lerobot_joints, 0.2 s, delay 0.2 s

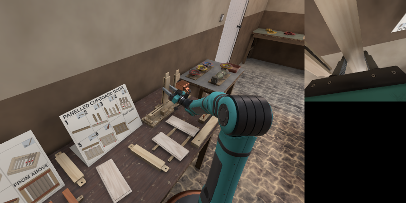R joints 51 3 127 130 74 -143, 604 -414 216, 96 -2 29, 2 100 0, 50. Base. Camera 97 402 774, 50 -65 -58, -78 -62 3
{"j1.pos": 51.1, "j2.pos": 2.8, "j3.pos": 127.3, "j4.pos": 130.5, "j5.pos": 73.8, "j6.pos": -142.8, "grip.pos": 45, "forward.pos": 0.0, "left.pos": 0.0, "turn_left.pos": 0.0}

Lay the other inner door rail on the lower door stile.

{"j1.pos": 51.2, "j2.pos": 3.6, "j3.pos": 128.0, "j4.pos": 130.5, "j5.pos": 74.5, "j6.pos": -144.1, "grip.pos": 34, "forward.pos": 0.0, "left.pos": 0.0, "turn_left.pos": 0.0}
